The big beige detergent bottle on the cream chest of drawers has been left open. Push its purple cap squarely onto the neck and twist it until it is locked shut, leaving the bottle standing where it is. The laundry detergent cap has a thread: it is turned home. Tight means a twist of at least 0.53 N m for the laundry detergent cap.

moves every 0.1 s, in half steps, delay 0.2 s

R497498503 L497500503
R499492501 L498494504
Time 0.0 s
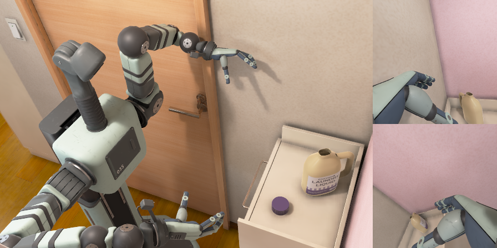C547 R481716385548518586582527449081t513490603i518589604m503590605r489590602e366711360 L515723512542566437410537479081t513510603i518411604m503411605r489410602e437672501

R499478501e503482500 L500480503e501482499
R498462504e503464500 L499462501e501464499
R498452504e503452500 L497452503e501454499
R497454503e503454500 L497452503e501456499
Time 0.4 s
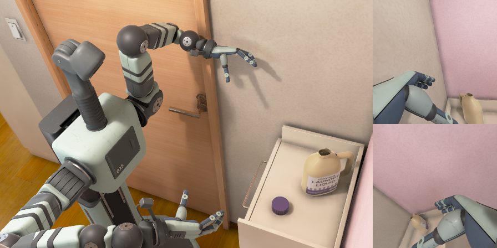C547 R481713385548518586582527449081t513490603i518589604m503590605r489590602e366710360 L515720512542566437410537479081t513510603i518411604m503411605r489410602e437672500

R499460501e501458499 L498460504e506456500
R500476503e501470499 L500476503e507468502
hold
R500498503
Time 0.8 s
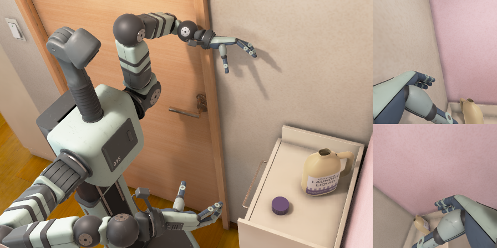C547 R481704385548518586582527449081t513490603i518589604m503590605r489590602e366701360 L515711512542566437410537479081t513510603i518411604m503411605r489410602e437662500

hold
hold
hold
L504516480506508500500t500497501i500503501m500503500r500504500
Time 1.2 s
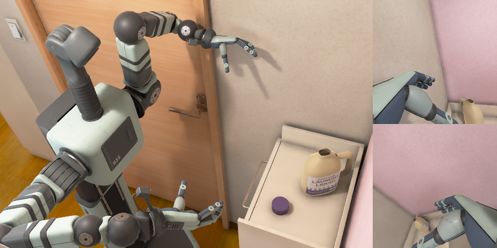C547 R481704385548518586582527449081t513490603i518589604m503590605r489590602e366699360 L515711512541566437410537479081t513510603i518411604m503411605r489410602e437660501

R497498503 L515536457513516499500t500496501i500505501m500505500r500505500e522504494
L525552435518522500500t500495501m500505500r500505500e529506490
L528558424521526500500t500493502i500504501
L529564418524528500500t500484502i500509501m500505500e547514477
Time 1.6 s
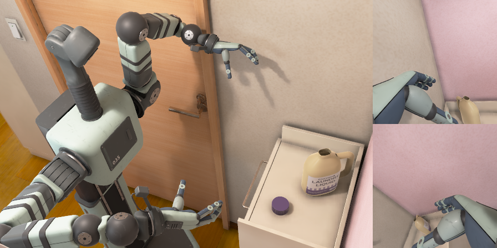C547 R481704385548518586582527449081t513490603i518589604m503590605r489590602e366699360 L517716506537569438408539488080t513507604i518415605m503414605r490414602e439661500

L530566417524530500500t500500499i500500499m500501500e545516476
L527564417524530500500t500504499i500498499
L527566417524530500500i500495499e546526462
L528566414524530500500e542526463
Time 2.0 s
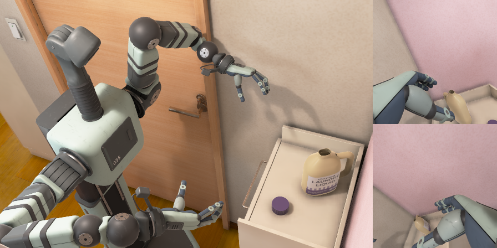C547 R481704385548518586582527449081t513490603i518589604m503590605r489590602e366699360 L523730488524580445409538515067t513499605i518420606m503418605r490416602e448663496

L529566415524530500500
L529566415524530500500
L527570417524530500500e540542451
L526572418524530500500e538534474
